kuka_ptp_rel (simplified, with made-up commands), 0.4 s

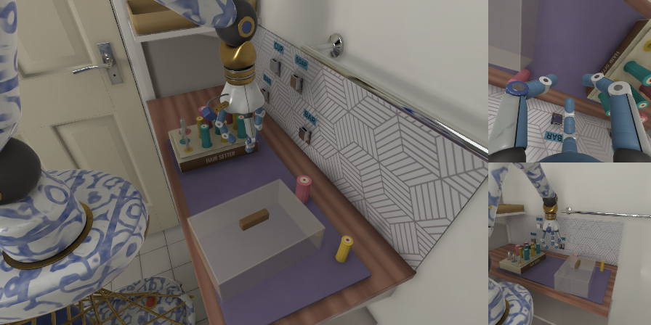R joints -6 19 17 106 -6 54 -76, 469 155 145, 3 3 -100, -21 98 2, 43, tips 0 -29 147, 25 15 147, -26 14 146. Torso joints 529. Base. Camera 430 -358 523, 5 75 -66, 99 -10 -3

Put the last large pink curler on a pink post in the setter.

PTP_REL {A1 3.31, A2 8.43, A3 -4.52, A4 -9.06, A5 -0.35, A6 -1.30, A7 -6.11}
SET_torso({t1 -1.1})
